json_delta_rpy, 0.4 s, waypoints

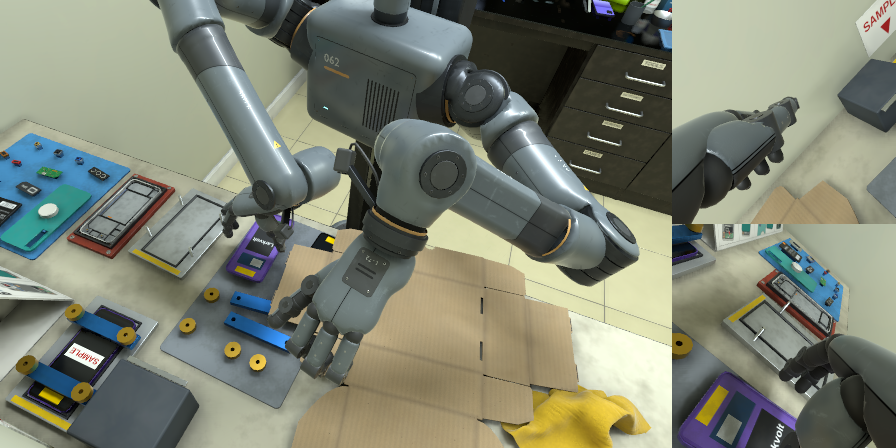R 423 -25 882, -1 -1 -100, 22 -97 1, 88, tips 17 -5 123, 28 99 125, 6 99 125, -13 40 66. L 560 246 1058, 0 0 -100, -100 0 0, 0, tips 67 -95 79, 27 -81 105, 6 -85 111, -16 -79 105. Camera 755 349 1516, -55 -33 -77, -57 82 5

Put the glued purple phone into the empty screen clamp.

{"right": {"position": {"x": 5.5, "y": 1.4, "z": -35.0}, "rotation": {"roll": 0.4, "pitch": 0.0, "yaw": 1.5}, "grip": 0.86, "thumb": {"thumb_x": -0.1, "thumb_y": 1.1, "thumb_z": 0.1}, "index": {"index_x": -0.1, "index_y": -2.1, "index_z": 0.2}, "middle": {"middle_x": 0.0, "middle_y": -2.1, "middle_z": 0.0}, "ring": {"ring_x": 0.0, "ring_y": 1.0, "ring_z": 0.0}}, "left": {"position": {"x": -0.1, "y": -0.1, "z": 0.1}, "thumb": {"thumb_x": -0.5, "thumb_y": -0.3, "thumb_z": -0.1}, "index": {"index_x": 0.4, "index_y": 0.4, "index_z": 0.4}, "middle": {"middle_x": 0.0, "middle_y": 0.2, "middle_z": 0.0}, "ring": {"ring_x": -0.3, "ring_y": -0.5, "ring_z": 0.7}}}
